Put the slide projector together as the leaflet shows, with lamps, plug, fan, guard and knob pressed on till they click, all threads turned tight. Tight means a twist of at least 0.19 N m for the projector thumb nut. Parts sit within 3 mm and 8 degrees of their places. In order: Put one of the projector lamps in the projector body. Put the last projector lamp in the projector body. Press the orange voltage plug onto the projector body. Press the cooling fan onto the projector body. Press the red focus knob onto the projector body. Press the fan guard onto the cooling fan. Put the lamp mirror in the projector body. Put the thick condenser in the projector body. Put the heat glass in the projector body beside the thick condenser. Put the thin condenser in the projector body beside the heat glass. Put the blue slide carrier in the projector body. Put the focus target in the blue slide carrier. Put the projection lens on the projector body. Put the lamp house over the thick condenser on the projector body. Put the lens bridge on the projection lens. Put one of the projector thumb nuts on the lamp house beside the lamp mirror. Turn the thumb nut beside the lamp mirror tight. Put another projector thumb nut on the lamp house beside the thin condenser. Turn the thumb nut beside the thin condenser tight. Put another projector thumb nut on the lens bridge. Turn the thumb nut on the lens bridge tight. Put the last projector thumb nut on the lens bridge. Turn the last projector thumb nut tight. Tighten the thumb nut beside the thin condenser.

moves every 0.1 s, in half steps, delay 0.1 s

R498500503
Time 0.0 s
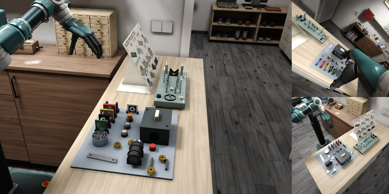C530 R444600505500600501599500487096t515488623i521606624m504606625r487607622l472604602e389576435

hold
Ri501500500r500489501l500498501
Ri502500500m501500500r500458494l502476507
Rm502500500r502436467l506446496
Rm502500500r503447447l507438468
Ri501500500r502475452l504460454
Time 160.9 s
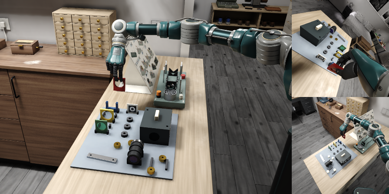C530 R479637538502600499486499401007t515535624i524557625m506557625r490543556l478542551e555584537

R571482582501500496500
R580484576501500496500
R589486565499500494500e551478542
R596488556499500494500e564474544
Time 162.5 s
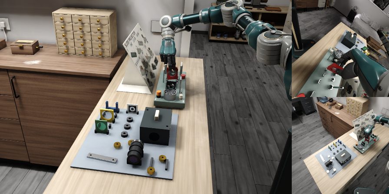C530 R539641568513599498487500401007t515535624i524557626m506557625r490543556l478542551e602570560

hold
hold
hold
hold
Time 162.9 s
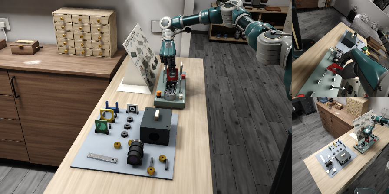C530 R539641568513599498487500401007t515535624i524557626m506557625r490543556l478542551e602570560

hold
R498498496
R496500495
R496500495
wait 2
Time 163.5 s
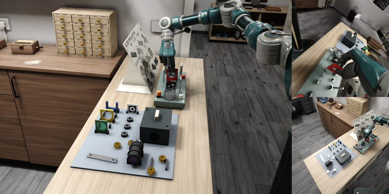C530 R538642567513599498487500401007t515535624i524557626m506557625r490543556l478542551e601571560

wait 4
R499504494502502494500
R496510492503504490500
R496510492
R498506496501502498500
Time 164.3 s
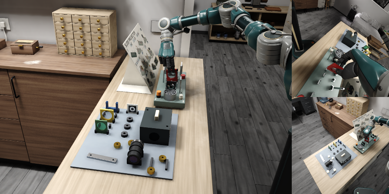C530 R538643567518598499485502401007t515535624i524557626m506557625r490543556l478542551e599571559

R501504498
R502504497
R501504496
R500504497
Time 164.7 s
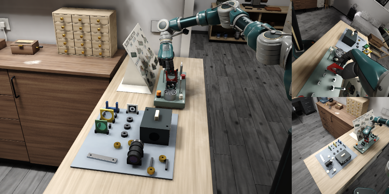C530 R538644567518598499485502401007t515535624i524557626m506557625r490543556l478542551e599571559

R498502499t504522491i497487495m500491496
hold
R501498496502500504500
R505498494501500508500
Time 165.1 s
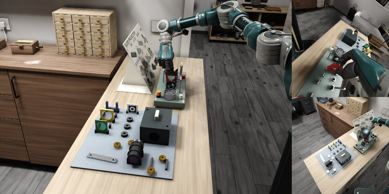C530 R538645567518598500485502401007t516536624i524557626m507558625r490543556l478542551e599571559

R508500496501500511500
R510500497501500511500
R508502496503500510500
R506502495503500510500
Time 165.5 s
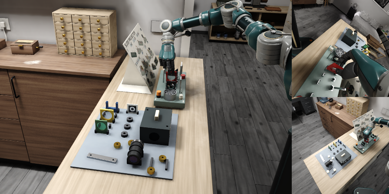C530 R539645567510600501485502401007t516536624i524557626m507558625r490543556l478542551e604571560

R508502496501500508500
R507502498501500508500
R505502496500500507500
R504504498e498498499
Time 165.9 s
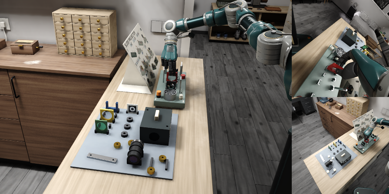C530 R540646567503600502485502401007t516536624i524557626m507558625r490543556l478542551e609571561

R502502497500500503500e493496500
Re496500499
hold
hold
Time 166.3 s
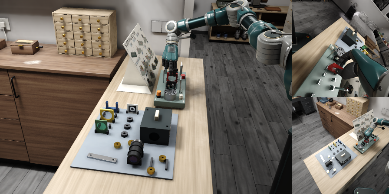C530 R540647567502600502484502401007t516536624i525557626m507558625r490543556l478542551e609570560

R500510497
R500522497
R501522496
R501516496t503516494i497490496m499493497
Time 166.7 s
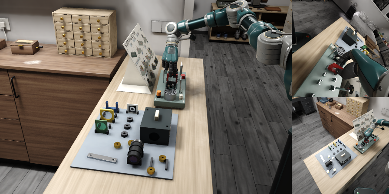C530 R540650567502600501484502401007t516536624i525557626m507558625r490543556l478542551e608572561

Rt501506498i499496499m499498499
R500502497t500499500i500501500m500501500
Rt500499500m500502500
Rt500499500i500502500m501502500
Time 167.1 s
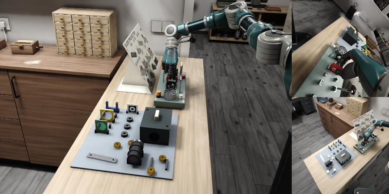C530 R540652566502600502484502401011t516533624i524559626m507559626r490543556l478542551e608573561

Rt500498500i500502500m500502500
Rt500496500i500504500m500504500
hold
Rt500498500i500504500r500499501l500499501
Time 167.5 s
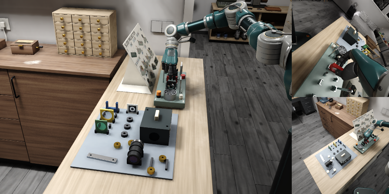C530 R540652567502600502484502401018t516530624i524562626m507563625r490543556l478542551e608573561

Rt500501500i500501500r500499502
Rt500501500m499500500r500498506l501498505
R502496497r500499504l501499504
Rr500498507l501498504
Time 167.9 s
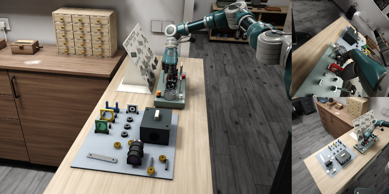C530 R540651567502600502484502401018t516531624i524563626m506563626r490541561l478540555e608573561

Ri499500500r500499505l500499505
R500498497r500499505
Rr500500502
Rt499500500r500500501
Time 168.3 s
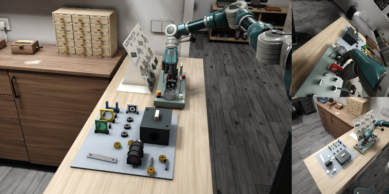C530 R540651567502600502484502401018t516531624i523563626m506563626r490540566l478539559e608572561

R500496497
R501478496
R499458494
R493438487
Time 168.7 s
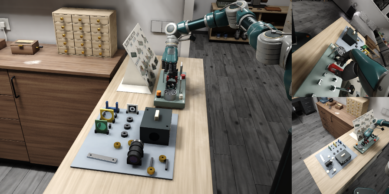C530 R540647566502600502484502401018t515531624i523563626m506563626r490540566l478539560e609571560

R481430473
R460448450
R441474429
R429492418499500502500e444500495
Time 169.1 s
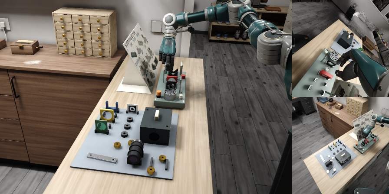C530 R530636555502600502485502401018t515531624i523563626m506563626r490540566l478539560e606568560

R427500414
R430504414499500502500
R430504417
R432504418499500502500
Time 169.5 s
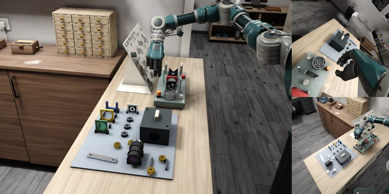C530 R516637540501600501485501401018t515531624i523563626m506563626r490540566l478539560e594569558

R430504417
R430506417499500502500
R432508418
R432508418499500502500
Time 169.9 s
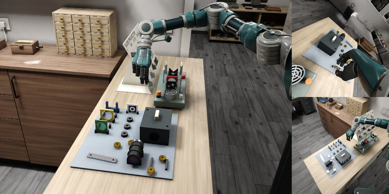C530 R501639522501600501485501401018t515531624i523563626m506563626r490540566l478539560e580573554

R433508416
R432508418
R432508418
R432510418
